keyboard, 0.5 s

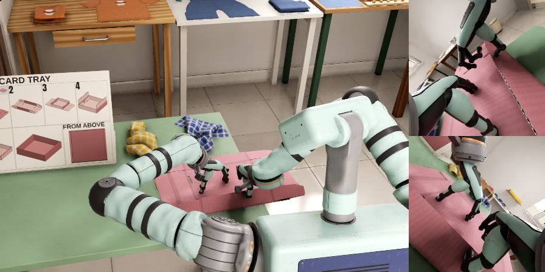R 142 941 1088, -5 98 18, -27 -19 94, 30, tips 14 9 91, 13 68 91, 5 37 63. L 56 958 1115, 1 100 2, -82 2 -57, 78, tips 13 6 104, 17 -84 105, 3 -85 105. Base. Camera 972, 2 57 82, 100 -3 0

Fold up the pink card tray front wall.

R> d10 f13 w11 k3 l1 x2 thumb -1 1 0 L> f1 s1 x3
